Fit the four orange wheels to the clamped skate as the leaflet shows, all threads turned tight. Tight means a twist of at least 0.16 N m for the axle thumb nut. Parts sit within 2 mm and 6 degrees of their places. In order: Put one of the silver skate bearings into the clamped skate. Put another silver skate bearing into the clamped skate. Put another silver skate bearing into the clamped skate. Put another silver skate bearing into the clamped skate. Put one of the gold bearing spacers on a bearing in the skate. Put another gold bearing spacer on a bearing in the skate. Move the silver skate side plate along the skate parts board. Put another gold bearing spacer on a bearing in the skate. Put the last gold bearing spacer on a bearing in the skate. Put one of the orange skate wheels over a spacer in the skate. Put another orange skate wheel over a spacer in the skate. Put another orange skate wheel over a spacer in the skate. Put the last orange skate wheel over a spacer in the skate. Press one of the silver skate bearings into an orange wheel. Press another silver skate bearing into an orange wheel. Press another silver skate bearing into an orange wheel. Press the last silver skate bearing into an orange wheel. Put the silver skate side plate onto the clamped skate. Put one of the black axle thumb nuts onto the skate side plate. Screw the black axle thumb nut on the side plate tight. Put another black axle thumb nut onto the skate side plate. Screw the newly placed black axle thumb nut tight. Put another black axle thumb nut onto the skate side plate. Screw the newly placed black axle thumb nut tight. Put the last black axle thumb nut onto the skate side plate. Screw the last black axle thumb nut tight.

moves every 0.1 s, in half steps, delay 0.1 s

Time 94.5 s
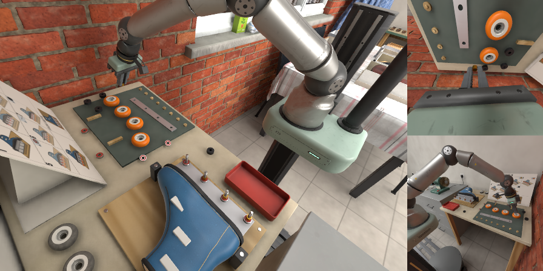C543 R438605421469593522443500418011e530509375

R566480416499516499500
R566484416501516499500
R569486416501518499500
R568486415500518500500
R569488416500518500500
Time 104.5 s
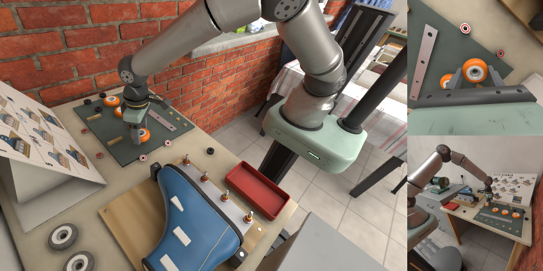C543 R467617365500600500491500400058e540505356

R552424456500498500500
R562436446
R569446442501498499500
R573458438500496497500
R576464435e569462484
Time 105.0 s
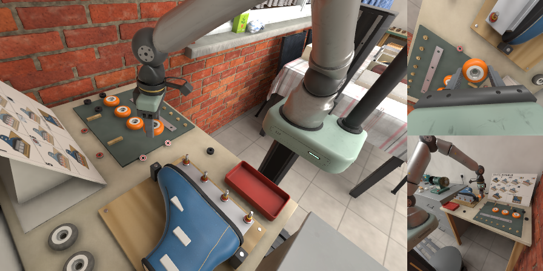C543 R481597353499600500493500400058e558489353

R576470435500498500500
R578476433500498500500
R578482433
R579486432500498500500
R581490431501496499500
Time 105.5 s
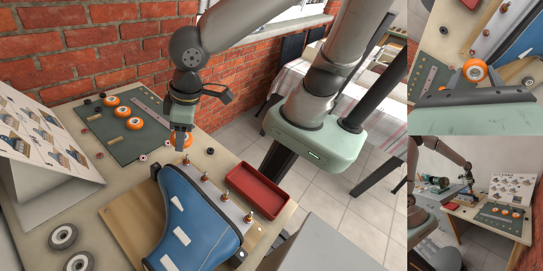C543 R502590335499600500495500400058e576480351

R581492431
R579498432499498499500
R579504432
R581510433500498500500
R579516432500496500500
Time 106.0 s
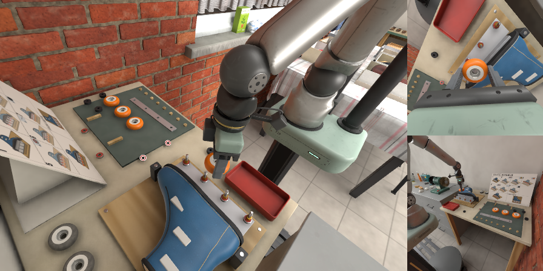C543 R525588316500600500497500400058e589476350

R575526436e534508472
R568536443500498500500
R552544456500498500500
R534546472
R516538484
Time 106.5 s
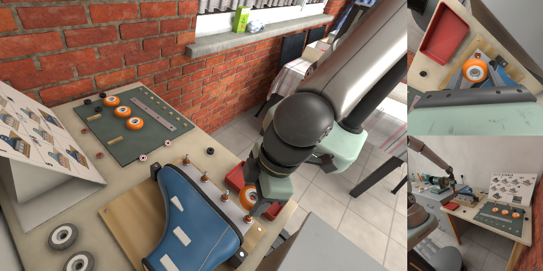C543 R544597300499600501500501400058e597479342

R504528496
R500516500
hold
hold
hold
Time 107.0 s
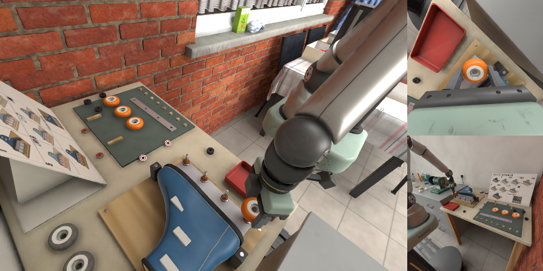C543 R546603298500600500500500400058e597481338

R499502501
R500506500
R500510500
R500510500
R501510501
R501512501
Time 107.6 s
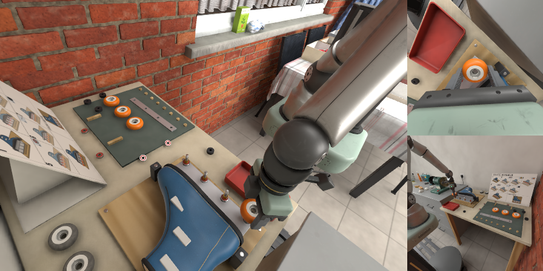C543 R546605298500600500500500400058e596482337

R500512500
R499510499
R500510500
R500510500
R500512500
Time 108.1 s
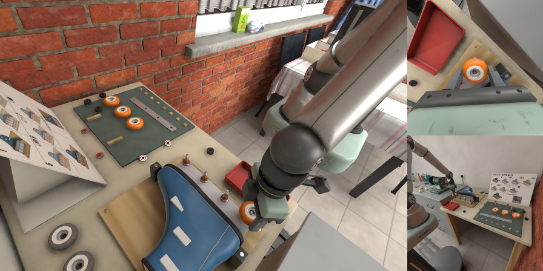C543 R546608298500600500500500400058e595483336

R500512500
R499510501
R499510501
R500508500500498500500
R500506497500496500500
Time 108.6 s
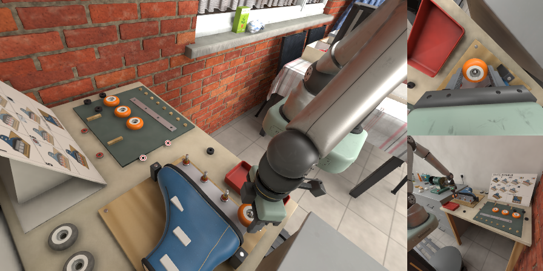C543 R545611298500600500500500400058e594485334

R500504497500494500500
R501502499
R501504499500496500500
R500508500500494500500
R499510501
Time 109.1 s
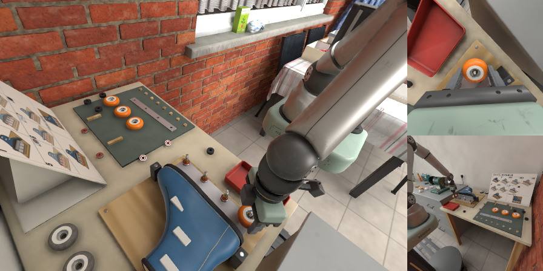C543 R546612298500600500504500400058e593485334

R499508501
R499508499
hold
hold
R499500499499500501511
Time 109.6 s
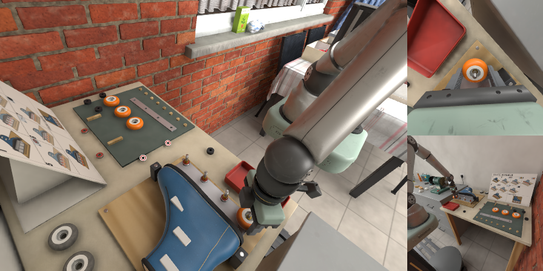C543 R546614298500600501506501400058e592486333

hold
hold
hold
R501482501
R501464501
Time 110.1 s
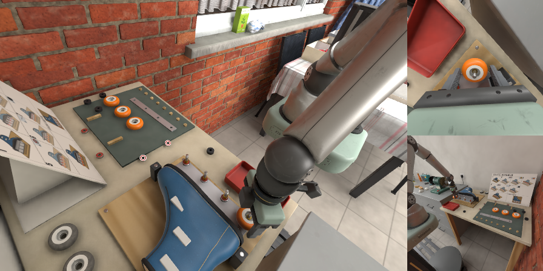C543 R546614298499600500506500400069e592486333

R497448503
R489442508
R468452533
R443470557
R428484569501498499500
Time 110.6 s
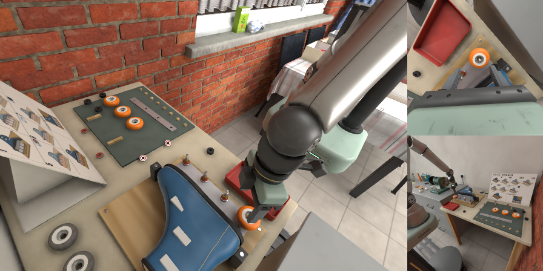C543 R541601303499600500506500400069e594480341

R424490574500498500506
R424494576
R424496576e459504516
R422498575e458508511
R424500574e453510513
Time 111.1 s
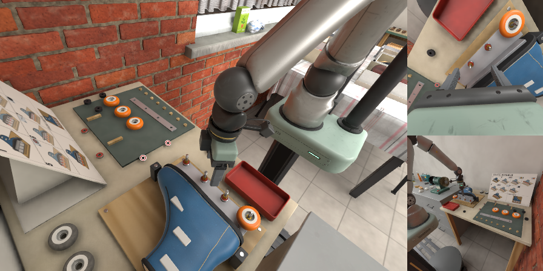C543 R520599324500600500506500400075e584479348

R424502576e451512516
R424502576500500500500e448516516
R424504576
R422504575
R422506575
